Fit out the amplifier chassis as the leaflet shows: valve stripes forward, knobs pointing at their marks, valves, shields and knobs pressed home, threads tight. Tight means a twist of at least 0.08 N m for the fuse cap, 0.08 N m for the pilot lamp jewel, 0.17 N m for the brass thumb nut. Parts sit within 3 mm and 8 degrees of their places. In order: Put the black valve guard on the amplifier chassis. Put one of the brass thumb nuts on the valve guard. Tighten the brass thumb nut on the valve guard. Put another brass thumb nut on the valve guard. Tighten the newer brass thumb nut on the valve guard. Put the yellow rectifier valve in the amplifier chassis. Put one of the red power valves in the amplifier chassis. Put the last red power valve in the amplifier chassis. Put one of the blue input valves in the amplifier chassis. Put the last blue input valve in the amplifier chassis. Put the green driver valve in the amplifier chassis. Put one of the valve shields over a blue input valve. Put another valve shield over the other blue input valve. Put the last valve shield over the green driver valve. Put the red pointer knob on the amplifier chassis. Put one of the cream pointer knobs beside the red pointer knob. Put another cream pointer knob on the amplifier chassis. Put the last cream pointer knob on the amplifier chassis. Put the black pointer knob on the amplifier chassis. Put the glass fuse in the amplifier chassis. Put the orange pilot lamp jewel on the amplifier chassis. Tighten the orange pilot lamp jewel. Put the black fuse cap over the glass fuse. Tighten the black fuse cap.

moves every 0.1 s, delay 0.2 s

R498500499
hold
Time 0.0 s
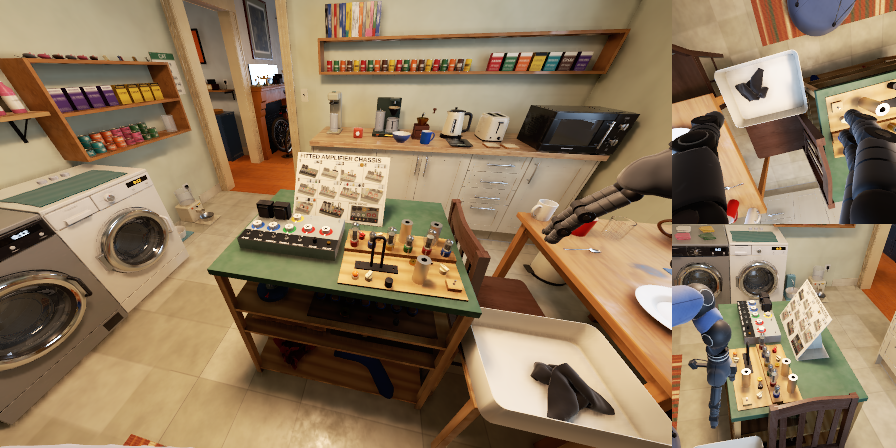C535 R633569332500600501413500549152t500408677i515590678m485590678e658469225 E529535

R499501500
R499501500e502499501
Re502497501
hold
Re503497501
Re504495501
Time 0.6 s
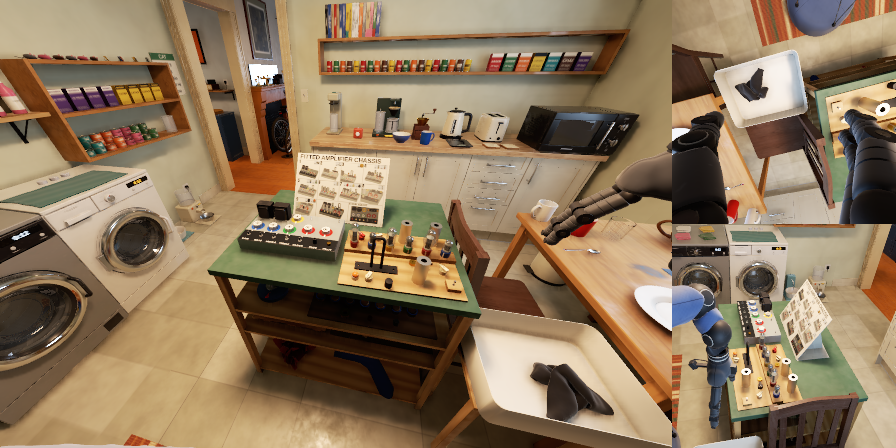C535 R633570332500600500413500549152t500408677i515590678m485590678e659469226 E529535

Re505493502
Re505494502
Re505494502
R498501499e505493502
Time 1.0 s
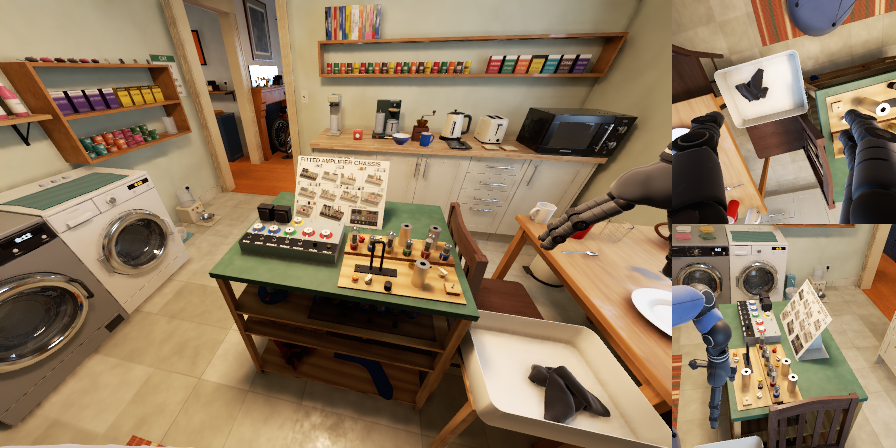C535 R633574332500600500413500549152t500408677i515590678m485590678e660471226 E529535

Re505492502
Re506491503
Re506491503
Re506490503
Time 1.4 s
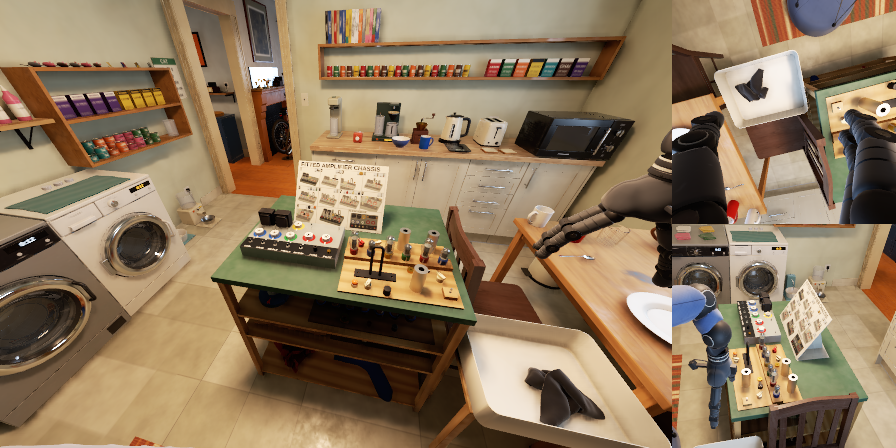C535 R633580332500600500413500549152t500408677i515590678m485590678e662474228 E529535

Re506490504
Re507489504
Re507489504
Re507489504
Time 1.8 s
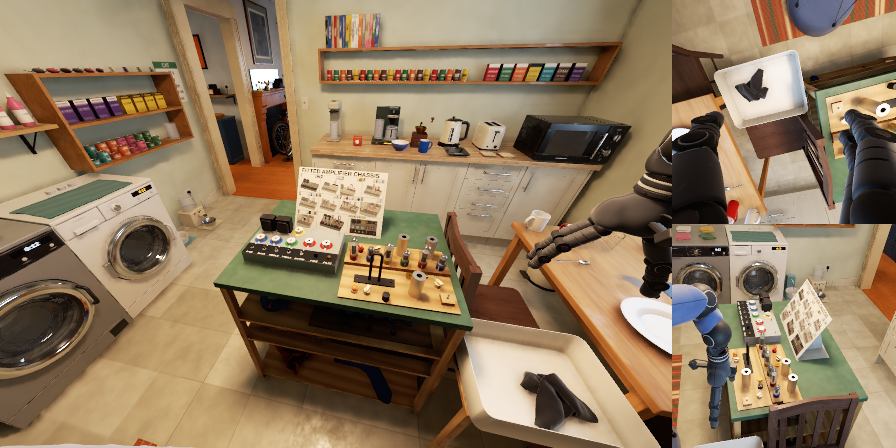C535 R633588332500600500413500549152t500408677i515590678m485590678e664477230 E529535

Re506489504
Re506490504
Re506491504
Re506490504
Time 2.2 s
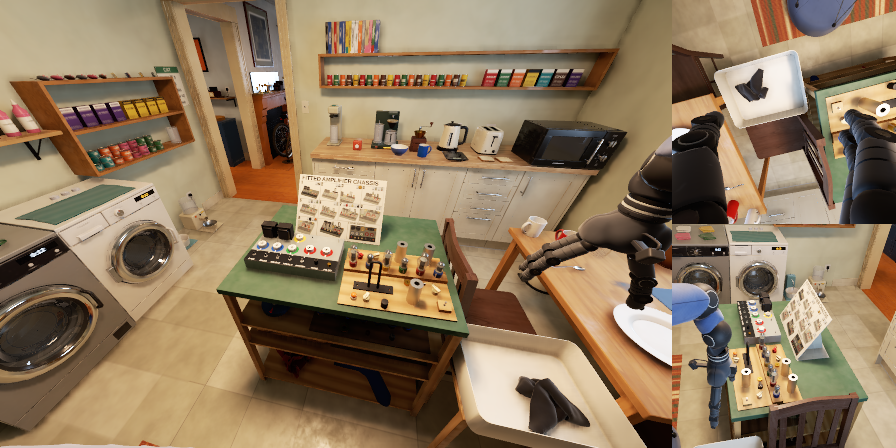C535 R632597332500600500413500549152t500408677i515590678m485590678e666481232 E529535

Re506490504
Re506490504
R498500499e506490504
Re505489505
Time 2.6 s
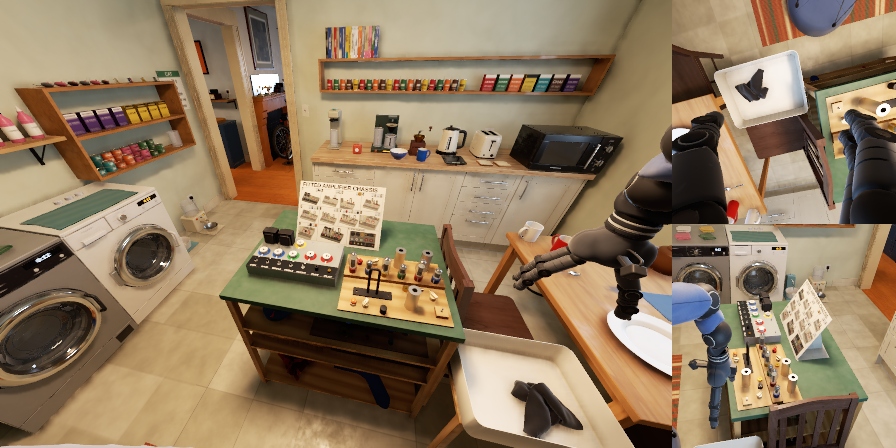C535 R632606332500600500413500549152t500408677i515590678m485590678e668486235 E529535

Re505489505
Re505490505
Re505490504
Re505490504
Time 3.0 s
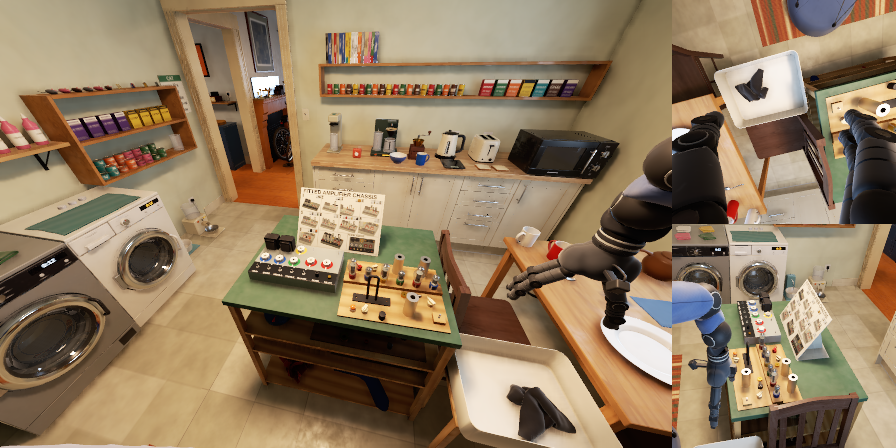C535 R632614332500600500413500549152t500408677i515590678m485590678e670489237 E529535

Re505490505
Re505490505
Re504490505
Re504490504
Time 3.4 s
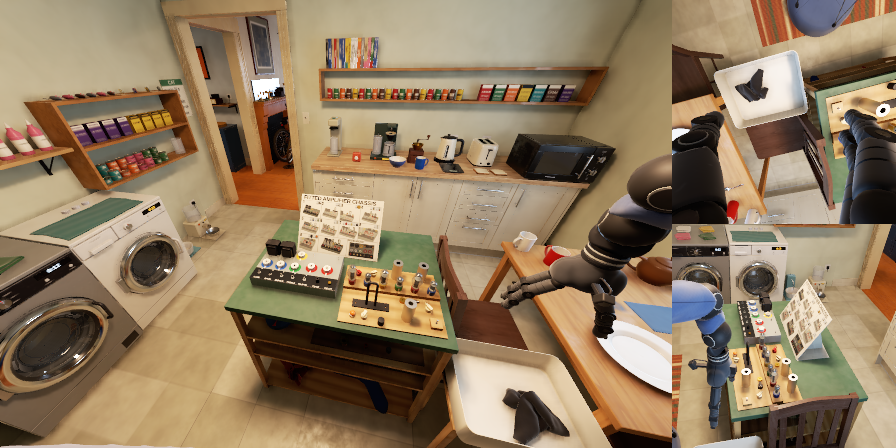C535 R632624332500600500413500549152t500408677i515590678m485590678e671494240 E529535

Re504491504
R498499499e504491504
Re504491504
Re504491504
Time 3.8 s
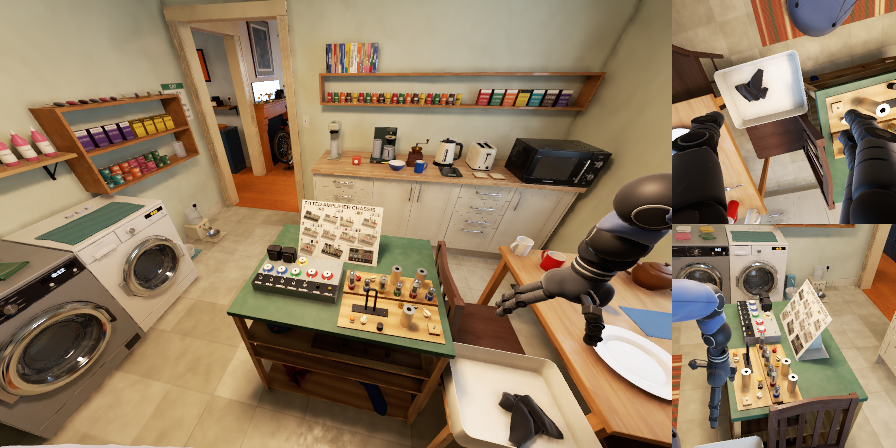C535 R632633332500600500413500549152t500408677i515590678m485590678e673499243 E529535

Re504491505
Re503492503
Re503494502
Re502496501
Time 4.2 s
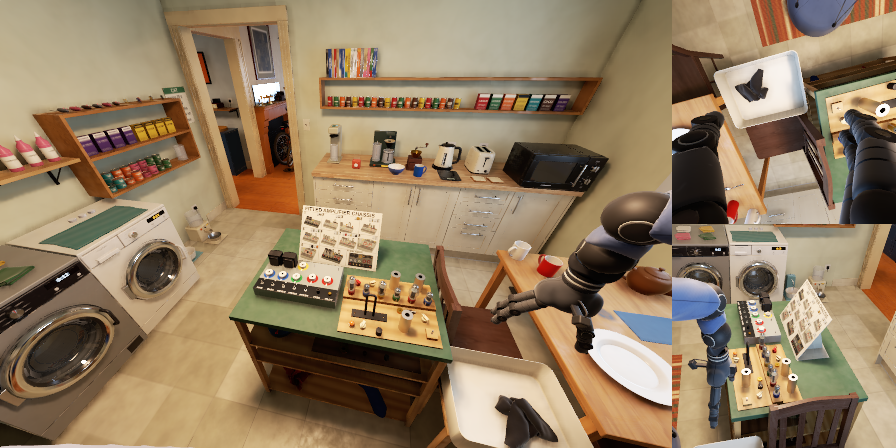C535 R632641331500600500413500549152t500408677i515590678m485590678e674503246 E529535

Re502495500
R498499499e502496500
Re502497500
hold
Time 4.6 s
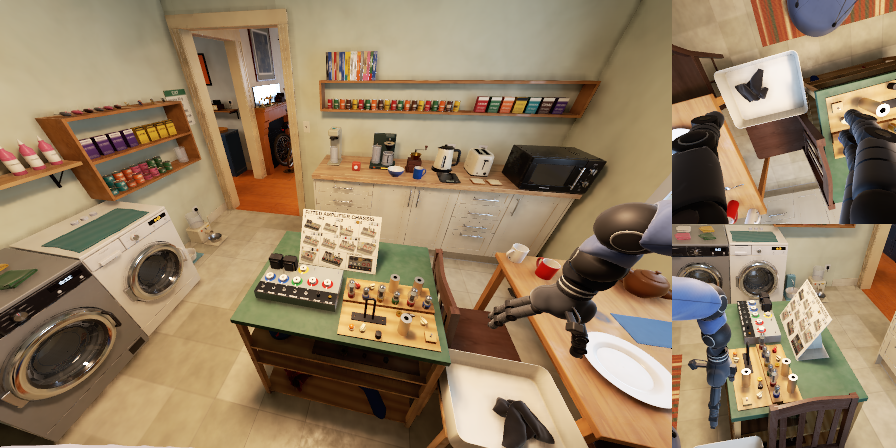C535 R632646331500600500413500549152t500408677i515590678m485590678e674506248 E529535

Re501499499
hold
hold
hold
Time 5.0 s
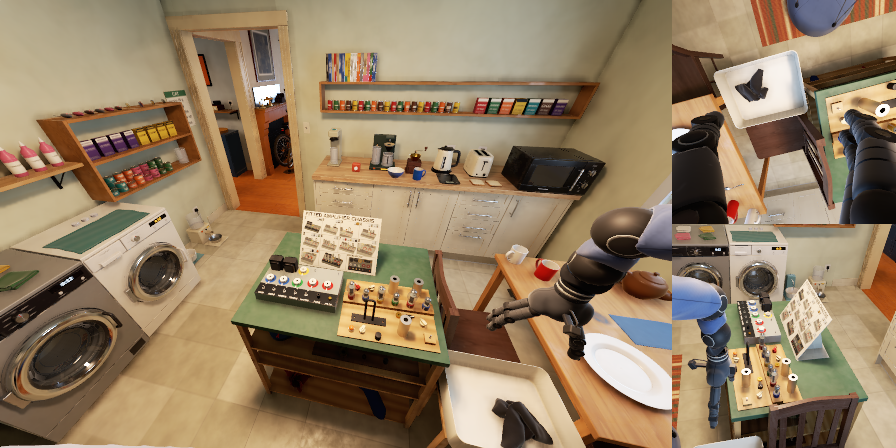C535 R632648331500600500413500549152t500408677i515590678m485590678e674507248 E529535

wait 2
R499500500
hold
R500500499 B500501500
B500502500
R500499499 B499503500
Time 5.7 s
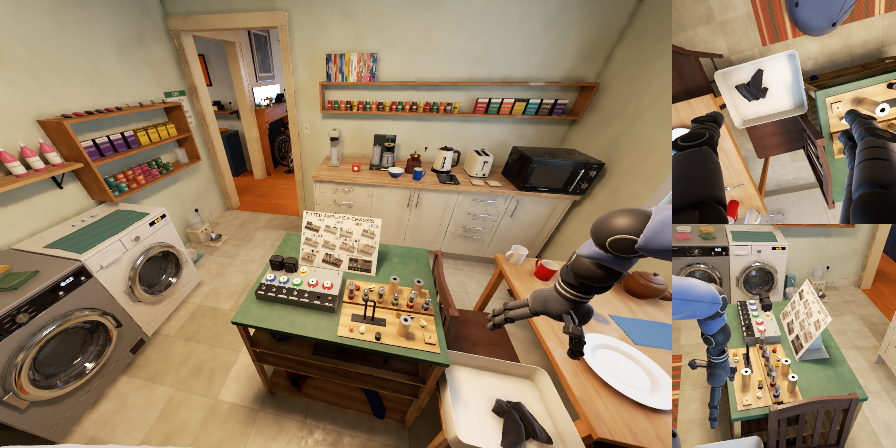C535 R632648331500600501413500549152t500408677i515590678m485590678e674507248 E529535

R500499499 B499503500
R501500498 B500503499
R502500498 B500504499
R503501499 B499504500
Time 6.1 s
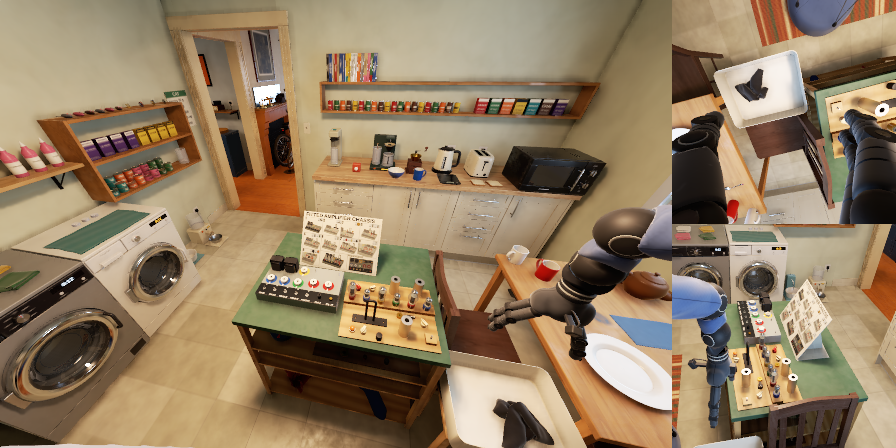C535 R633648331500600501413500549152t500408677i515590678m485590678e675507248 E529535

R503500499 B499505500
R503500498 B499505499
R503500498 B499506499
R503500498 B499506500
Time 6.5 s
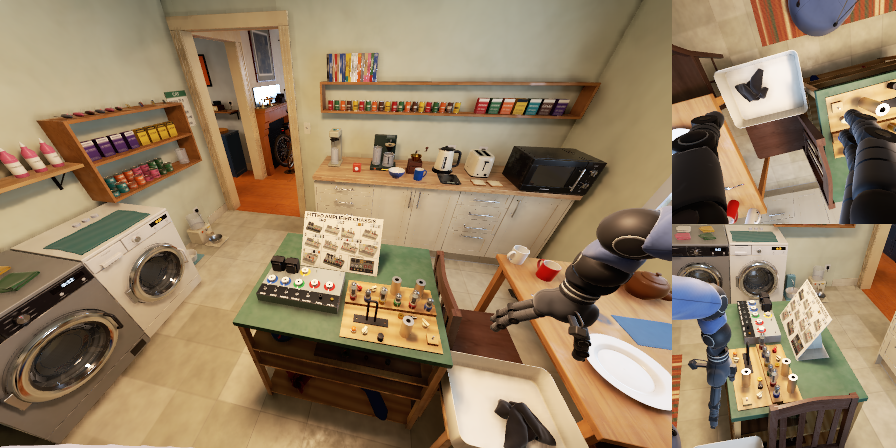C535 R635648331500600501413500549152t500408677i515590678m485590678e675508247 E529535

R504500498 B499507499
R505500498 B499507499
R505500498 B499507499
R505500498 B498508500
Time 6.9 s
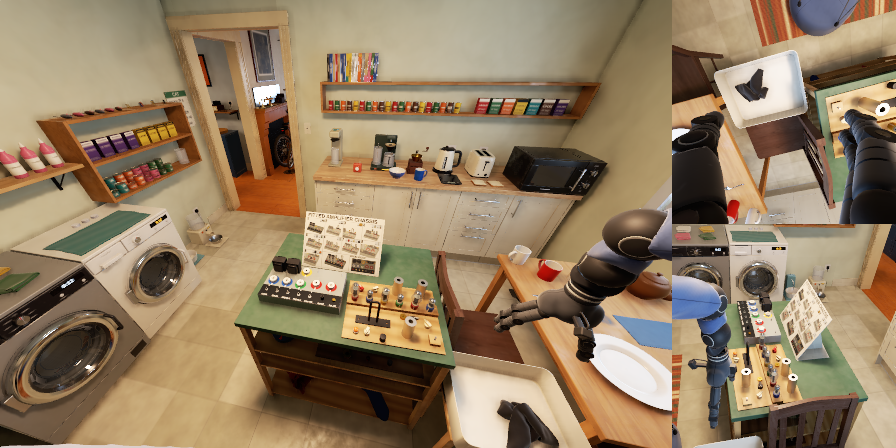C535 R637648330500600500413500549152t500408677i515590678m485590678e676508245 E529535

R506500497500499500500 B498509499
R506500497e502498494 B499509499
R506500498 B499509499
R507500498 B498510499
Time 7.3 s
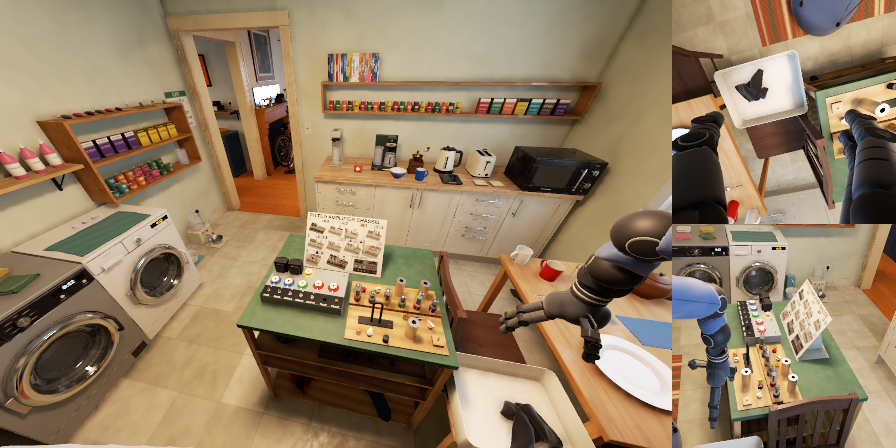C535 R640648329500600500412500548152t500408677i515590678m485590678e677508243 E529535

R507500497 B498510499
R507499497 B498511499
R508500497 B498511499
R508500497 B498511499
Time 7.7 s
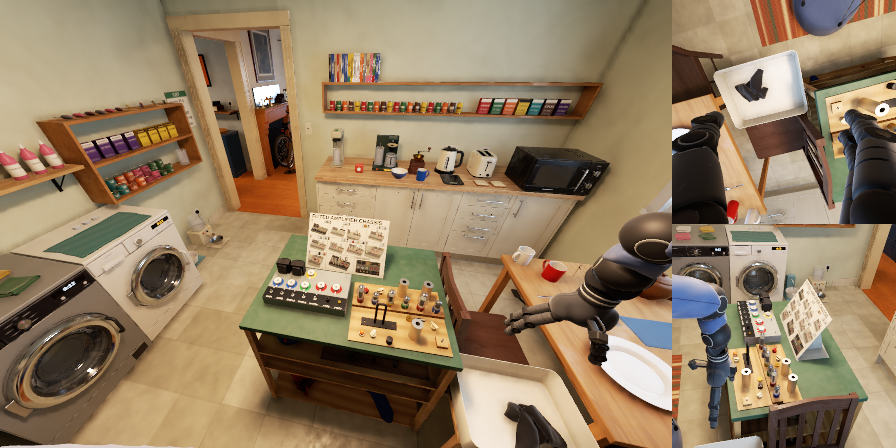C535 R644649328500600501412500548152t500408677i515590678m485590678e678509241 E529535

R508500497 B498512499
R510500497 B498513499
R510500497 B498513499
R509500497500499499500 B498513498
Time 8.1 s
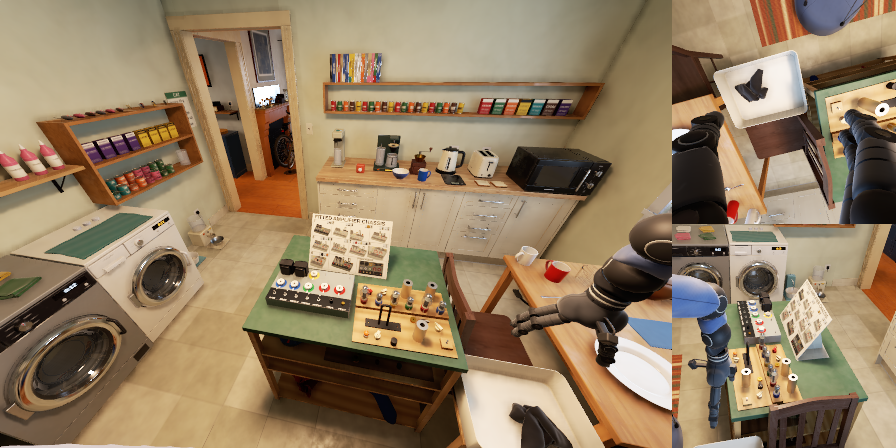C535 R648649327500600500412500548152t500408677i515590678m485590678e679509238 E529535

R509500497e501498494 B498513498
R510500497e501498493 B498513499
R511499496e502500492 B498514499
R511500496500500500500e503502491 B497514498
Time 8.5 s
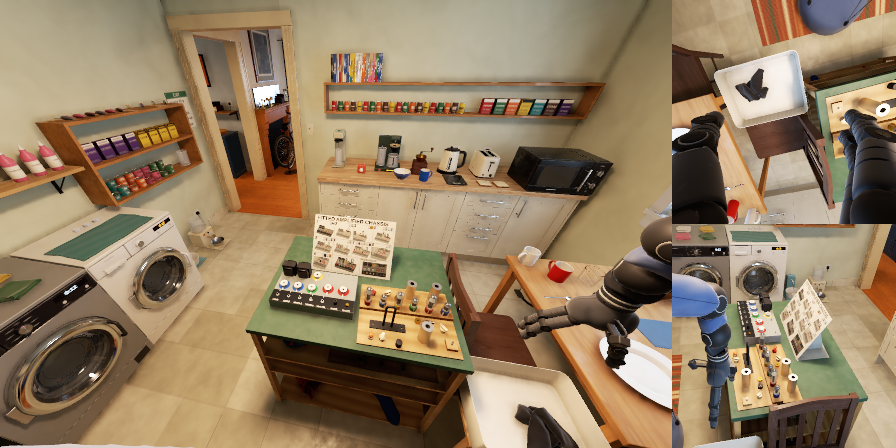C535 R653649326500600501412500547152t500408677i515590678m485590678e680509236 E529535

R511500496e503502492 B497515498
R511501496e503502492 B498515499
R511500497 B498515499
R512500497500499500500 B497515498
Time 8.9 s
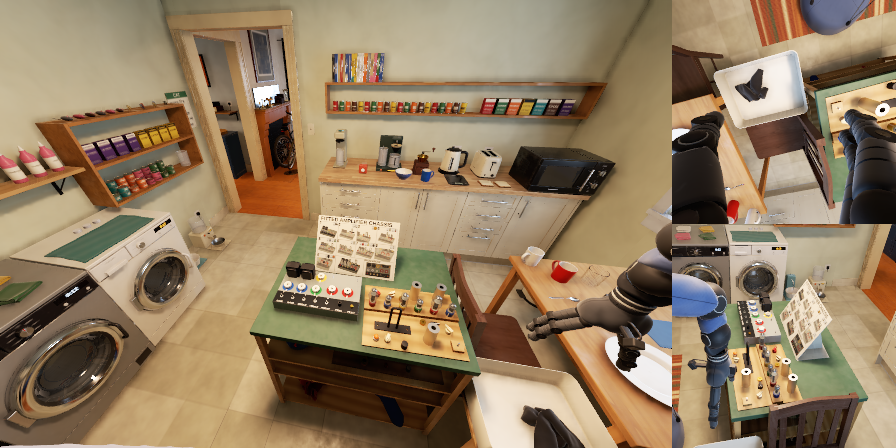C535 R658649325500600501412500547152t500408677i515590678m485590678e681510233 E529535

R512500496 B497516498
R512500495 B497516499
R512500496 B497516499
R513500497 B498516498
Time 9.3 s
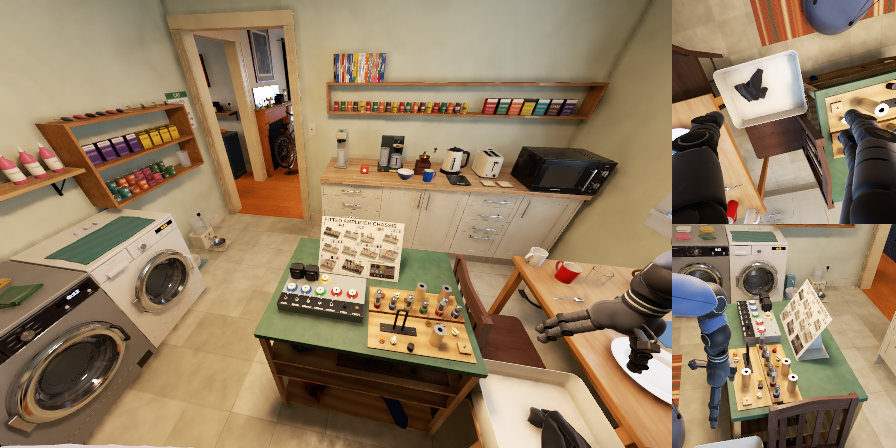C535 R663649323500600501411499546152t500408677i515590678m485590678e682511229 E529535

R513500496 B498517498
R513500496e500499495 B497517498
R513500496500499499500 B497517498
R513499496 B497517498
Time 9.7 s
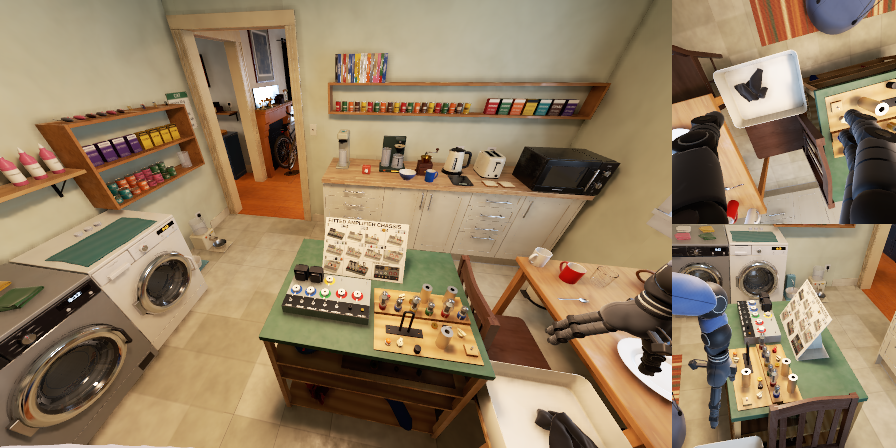C535 R670649322500600501411499546152t500408677i515590678m485590678e683512227 E529535

R514500496 B497517499
R514500496 B497517499
R514500496 B497518498
R514500495 B497518498
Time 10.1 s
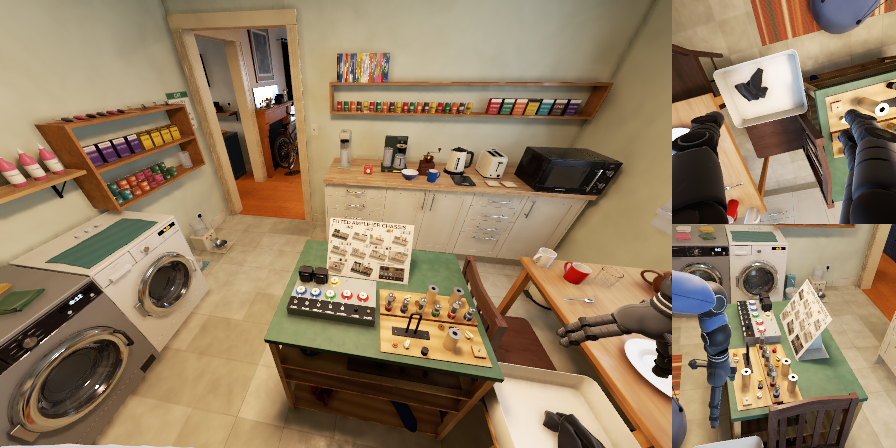C535 R676649321500600501411500546152t500408677i515590678m485590678e683511224 E529535

R513499495 B497518498
R514499495500499500500e500499498 B496518498
R515500494 B496518498
R514499494 B496517499
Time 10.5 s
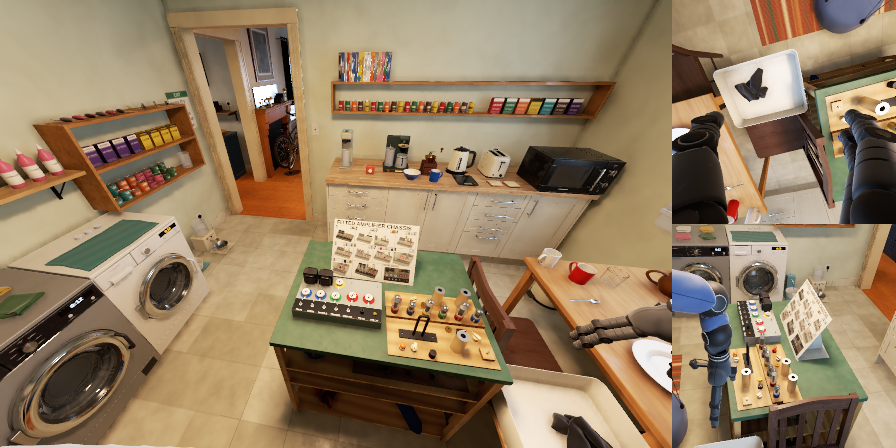C535 R683649318500600500411500545152t500408677i515590678m485590678e684512220 E529535

R515500494 B497518499
R515499495 B497518498
R515499495 B497518498
R515499495 B497518498
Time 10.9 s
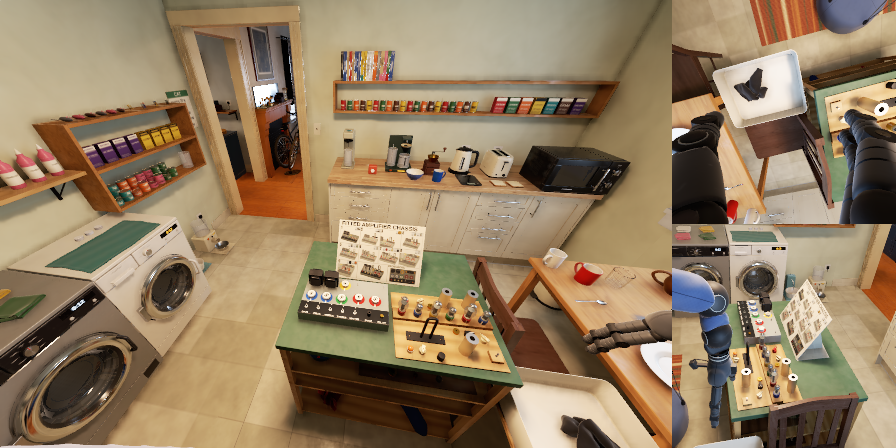C535 R690649315500600500411500545152t500408677i515590678m485590678e685512216 E529535

R515499494 B497518498
R516500493500499499500e499499511 B496519498
R516500493e499499512 B496518498
R516500494e499501513 B497518498
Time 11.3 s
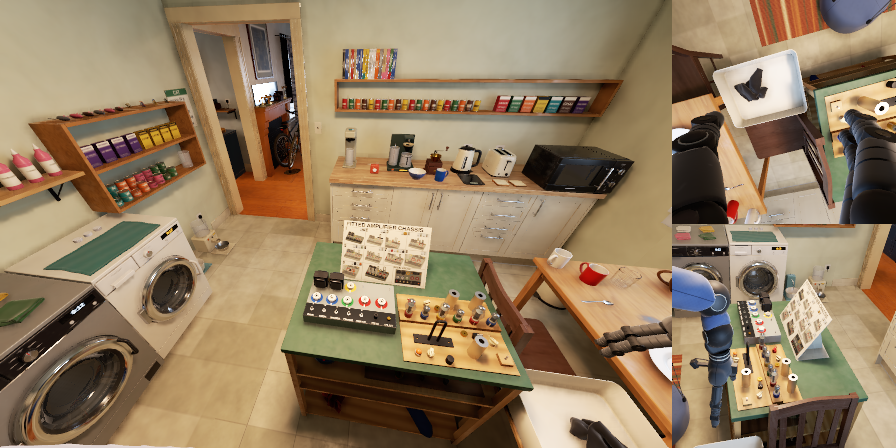C535 R697648312500600500410500545152t500408677i515590678m485590678e686513211 E529535

R517501493e499502513 B498518499
R518502494 B498519498
R517500495 B498518498
R516501494501499500500 B497518498
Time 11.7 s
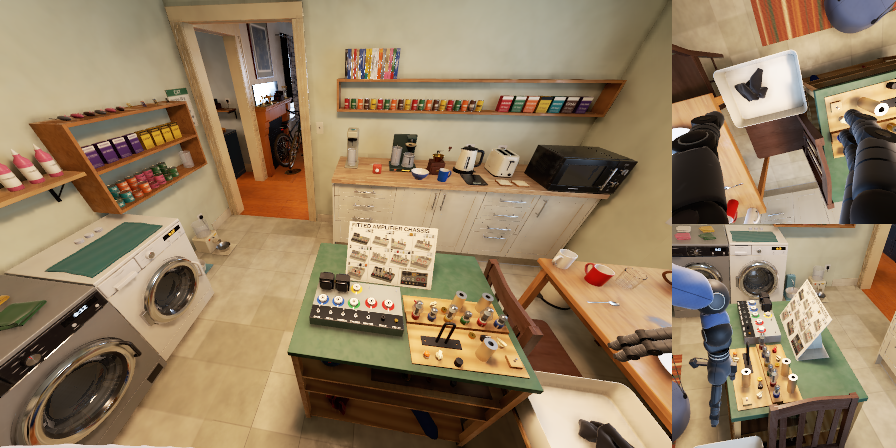C535 R704648310501600500410500544152t500408677i515590678m485590678e687513209 E529535

R516500494 B497518498
R516501493 B497518498
R516500495 B498517498
R517501495 B498517498
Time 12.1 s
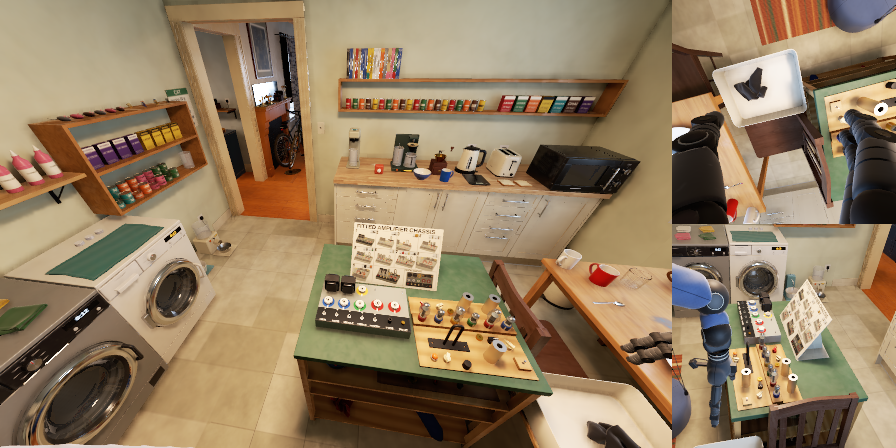C535 R710648309500600501410500543152t500408677i515590678m485590678e687514207 E529535

R516501496 B497517498
R515501495 B497517499
R515500494500499500500 B497517499
R515500495 B497517498
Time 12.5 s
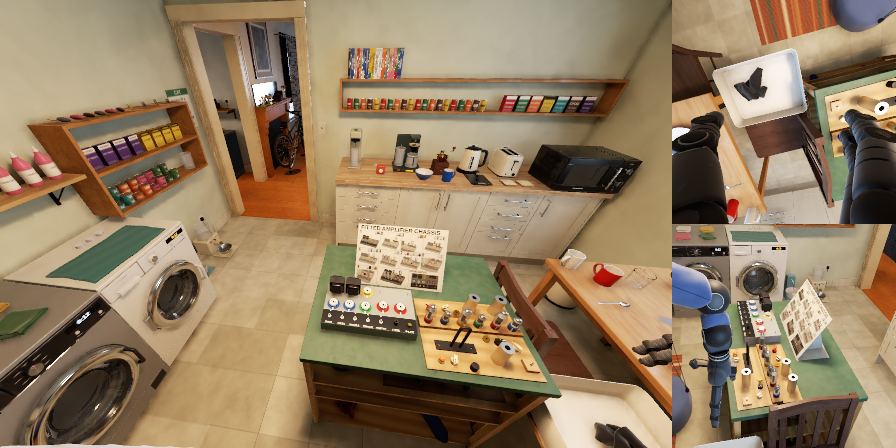C535 R717648307500600501410500543152t500408677i515590678m485590678e688515207 E529535

R515501495 B497517498
R515501495 B497516498
R515501495e500506520 B497516499
R514501495e500506520 B498516499
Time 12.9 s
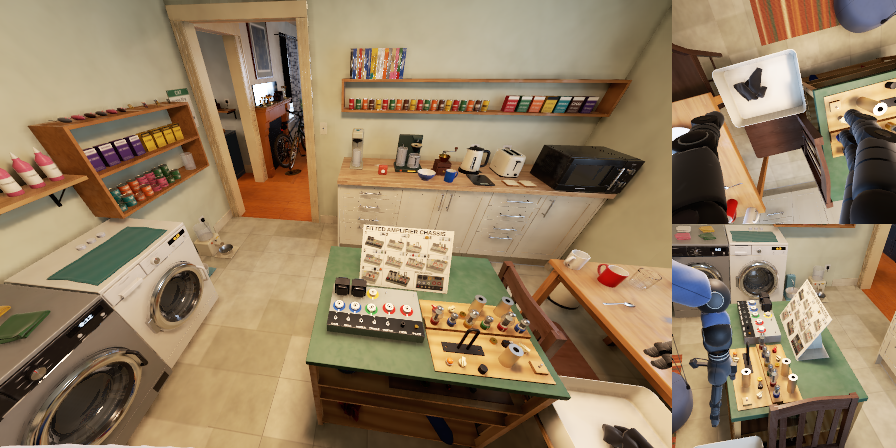C535 R723648306500600501409500542152t500408677i515590678m485590678e688516207 E529535

R514501495e500505521 B498515498
R514500496e499503522 B498515498
R514500495e499504522 B497515499
R513500495500499499500e499504522 B497515499
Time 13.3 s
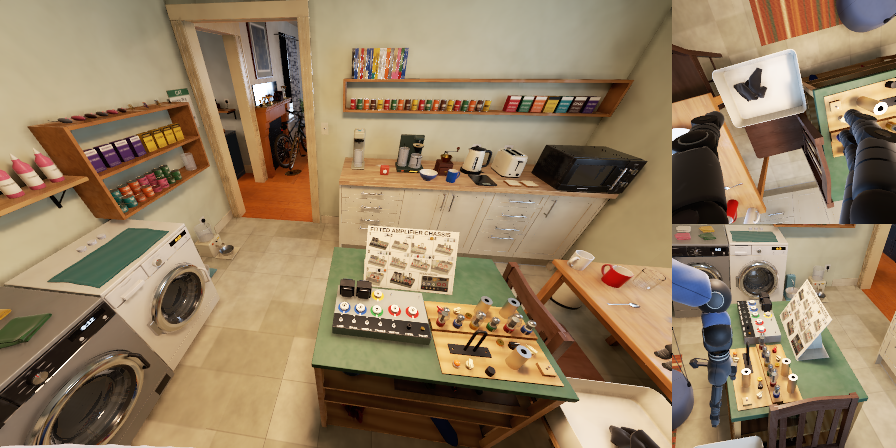C535 R729648305500600501409500542152t500408677i515590678m485590678e688518207 E529535

R512500496 B498514498
R513501496 B498514498
R513502496 B498514499
R512501495500500500500 B498513499
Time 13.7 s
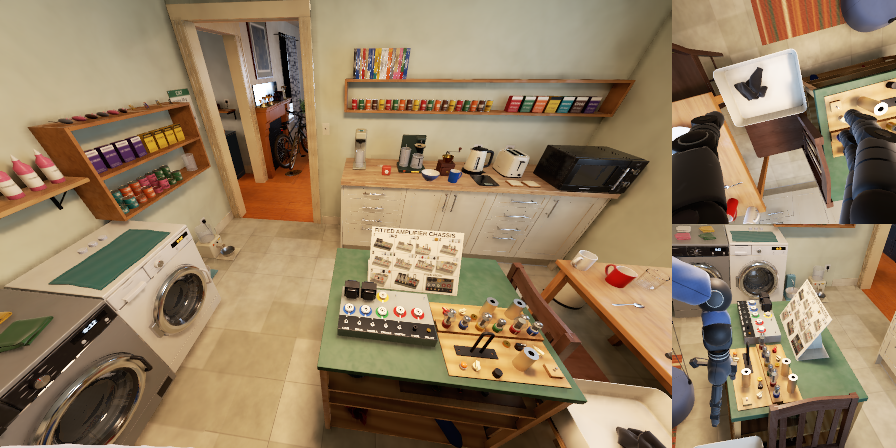C535 R734648304501600501409500541152t500408677i515590678m485590678e689519208 E529535

R511500495 B498513499
R512500495 B497512499
R511500496 B498512498
R511501496 B498512498
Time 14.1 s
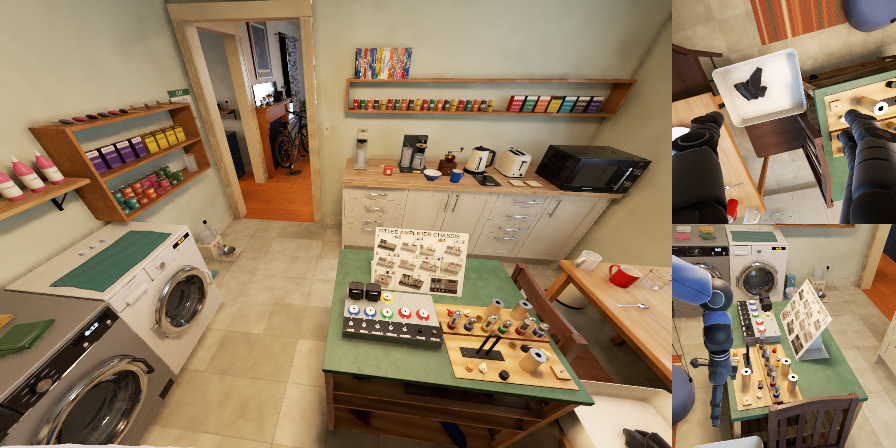C535 R738648303500600501409500541152t500408677i515590678m485590678e688519209 E529535

R511501496 B498512499
R510501496500499500500 B498511499
R510500496 B498510499
R510501496 B498510499
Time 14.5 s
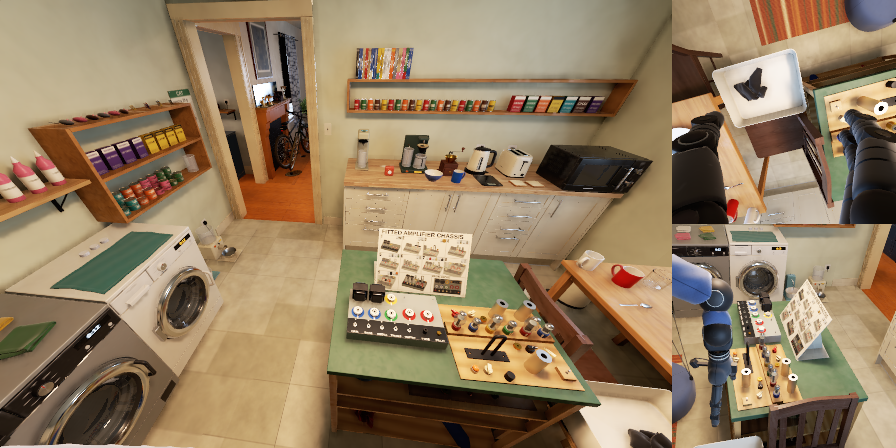C535 R743648303500600501409500541152t500408677i515590678m485590678e688520211 E529535

R509501496 B499510499
R508501496 B499509499
R508500497 B498509499
R508501496 B498508499
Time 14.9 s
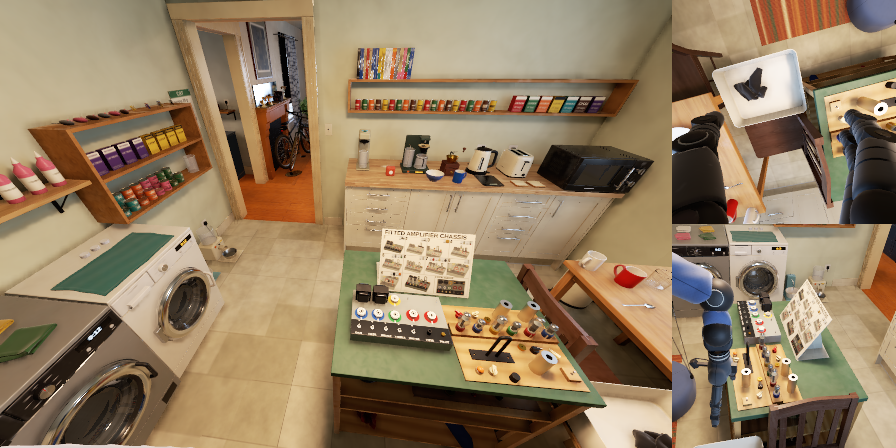C535 R747648302500600501409500540152t500408677i515590678m485590678e688521212 E529535

R507500496 B499508499
R507500496 B499508500
R507501497 B499507500
R506501497 B499506499
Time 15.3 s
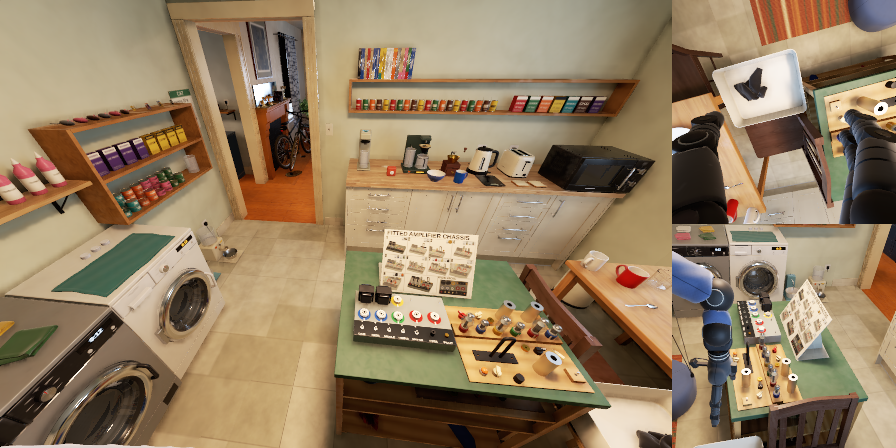C535 R750648301500600501409500540152t500408677i515590678m485590678e688521213 E529535

R506501497 B499506499
R505501496 B499506499
R504500497 B499505500
R504500497 B499505500
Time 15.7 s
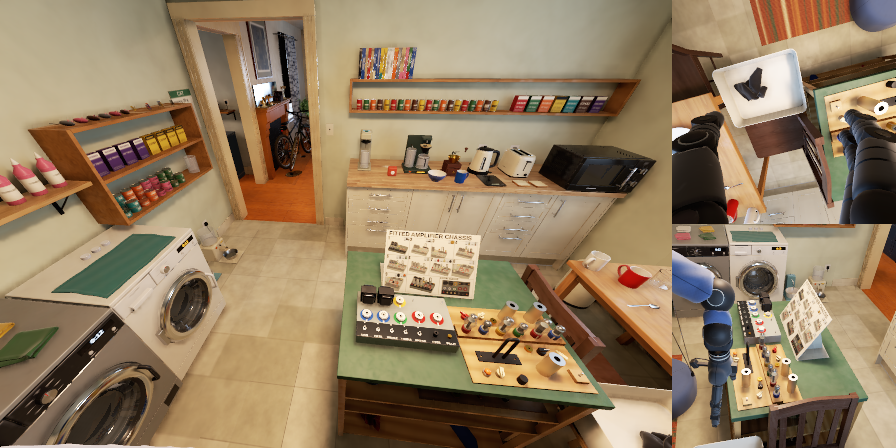C535 R752648301500600501409500540152t500408677i515590678m485590678e688522214 E529535

R505501497 B499504500
R504501497 B499504499
R504501497
B500503500
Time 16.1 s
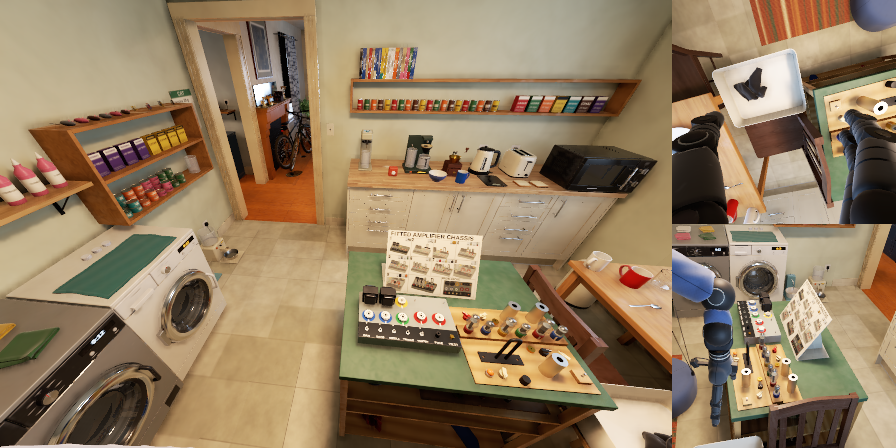C535 R754648301500600500408500540152t500408677i515590678m485590678e688522215 E529535

R502501497500499500500
R501500498 B500502500
R502500498
hold
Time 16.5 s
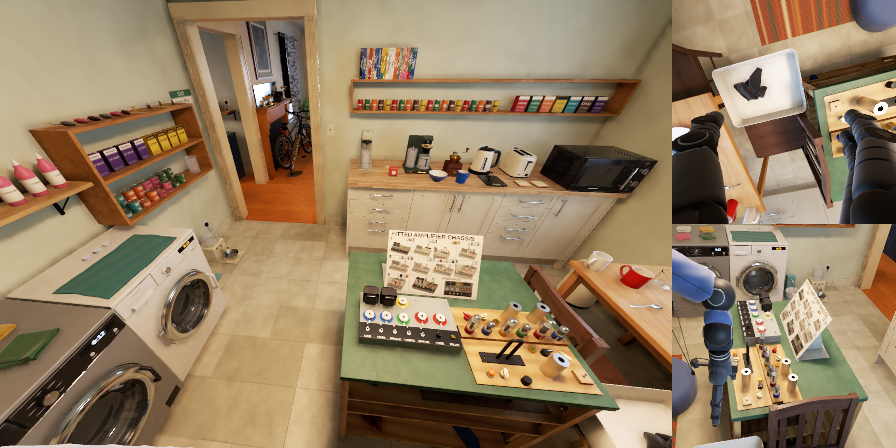C535 R755648301500600500408500540152t500408677i515590678m485590678e688523215 E529535

hold
hold
R499501499 E495502
E475508
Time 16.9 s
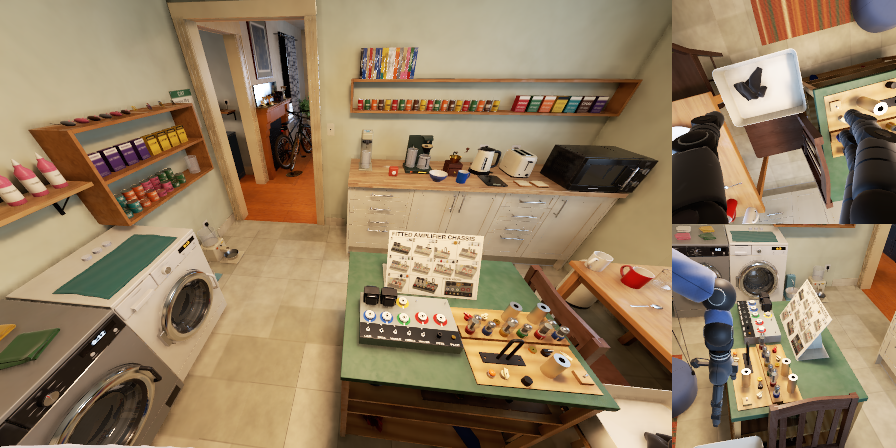C535 R755648300500600500408500539152t500408677i515590678m485590678e688523216 E529535

E443517
E409527
E383535
E372539
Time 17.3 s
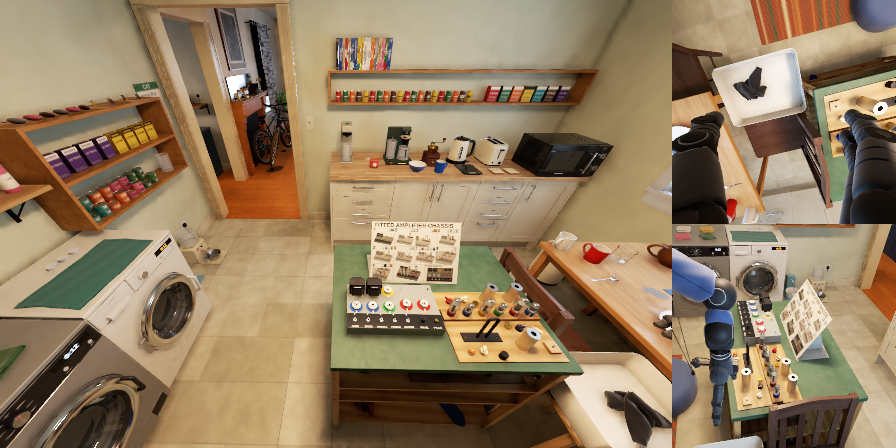C538 R743647333500600500404500527152t500408677i515590678m485590678e688522240 E522537

E378537
E401530
E437519
hold
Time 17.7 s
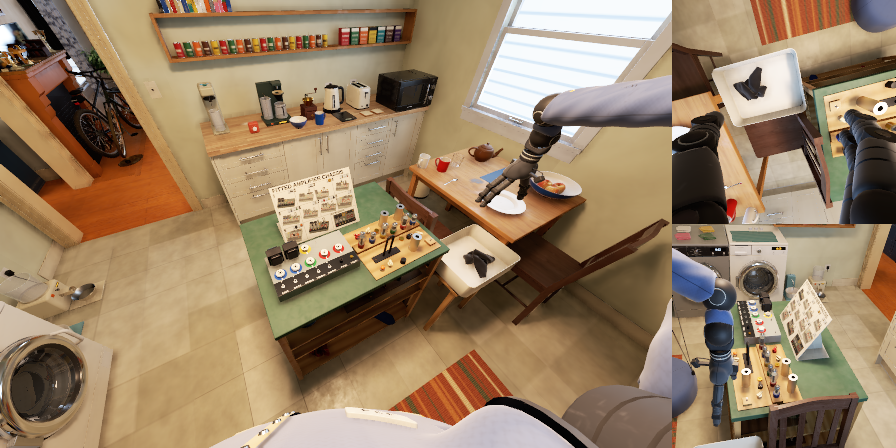C546 R672644431500600500402500482152t500408677i515590678m485590678e663519323 E496545

hold
hold
hold
hold
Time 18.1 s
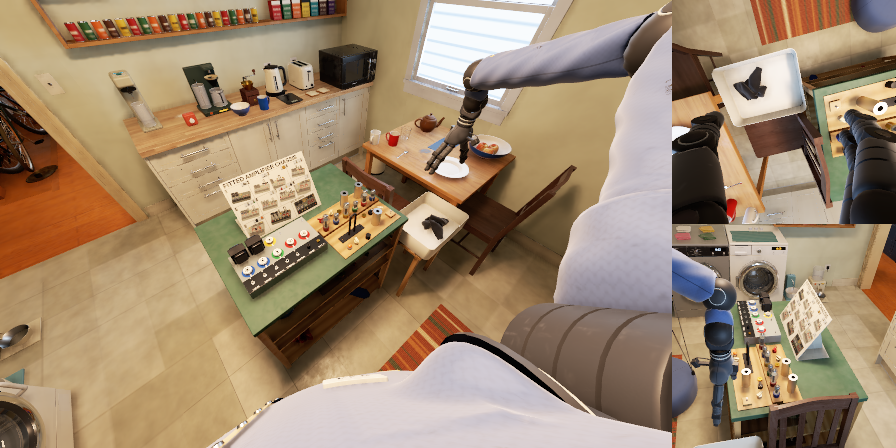C549 R624643464500600500408500461152t500408677i515590678m485590678e639518356 E483549

hold
R496502496t500503500i500497500m500497500e487509512
R488504493t500512500i500489500m500489500e491515511
R475508488500499500500i500489500m500489500e495521509
R462511483t500510499i500490499m500490499e496527510
R451512479500499500500t500508499i500490499m500490499e495529511
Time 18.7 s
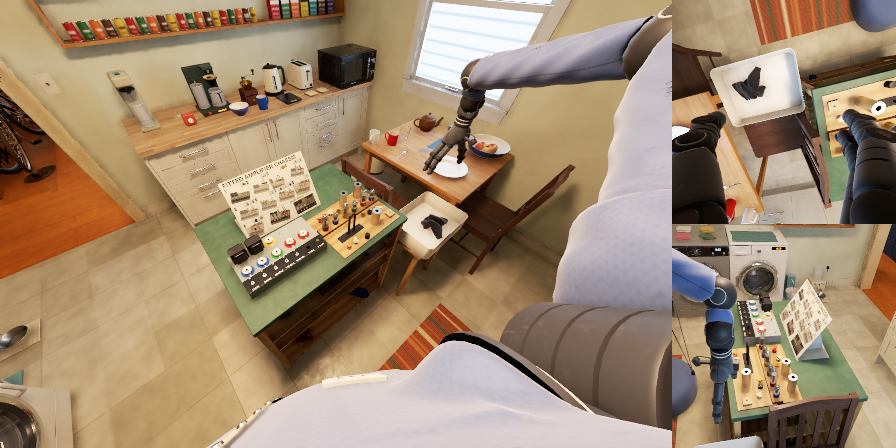C549 R621643463500600501408500461149t500413677i515585679m485585679e640520356 E483549

R445513477499498501500t500507500i500489500m500489500
R442515476499498501500t500506500i500488500m500488500
R440514476t500506500i500488500m500488500
R441515476500498501500t500507500i500488500m500488500e472503521
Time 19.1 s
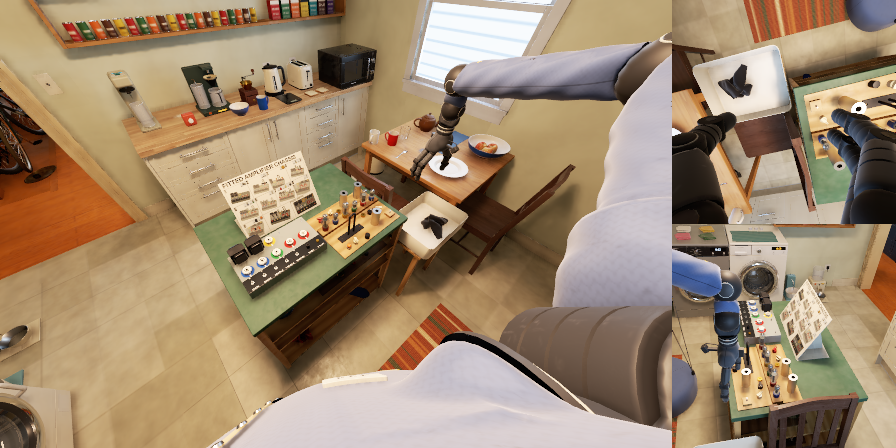C549 R601648455500600501409501459122t500426677i515571678m485571678e644529355 E483549

R442515476t500508500i500488500m500488500
R442514476499498501500t500508500i500488500m500488500
R442514476t500509500i500488500m500488500
R441515476500498501500t500509500i500488500m500488500e461506526
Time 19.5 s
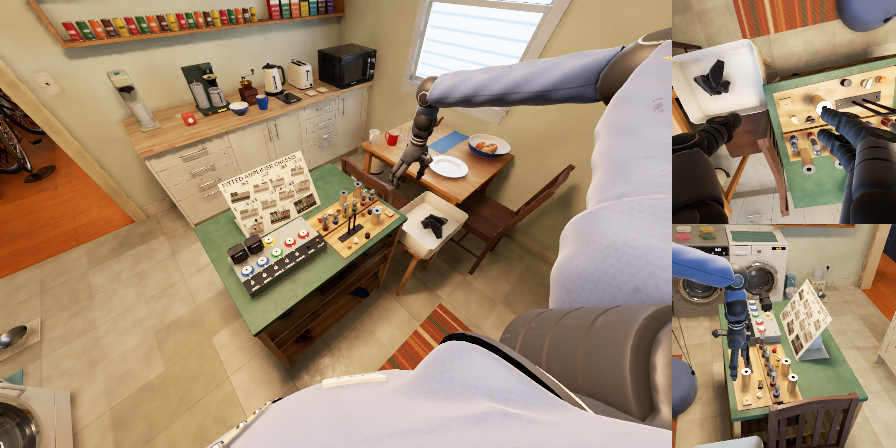C549 R576654445501600501410501457099t500434677i515556678m485556678e639530359 E483549

R442515476500498501500t500510500i500495500m500495500e458505526
R442513476t500509500i500495500m500495500e456506526
R444513477499499501500t500511500i500496500m500496500e456509525
R450512479500498501500t500507500i500499500m500499500e457508523
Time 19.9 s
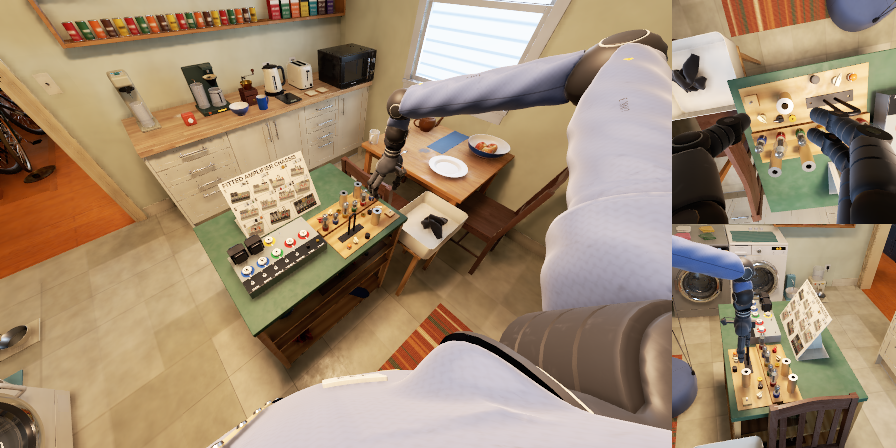C549 R551660436501600501411501455075t500445677i515543678m485543678e629532366 E483549

R458512481t500508499i500492499m500492499e460508520
R466508485500499501500t500503500i500499500m500499500
R474507488t500508499i500494499m500494499
R484505492t500502500i500502500m500502500
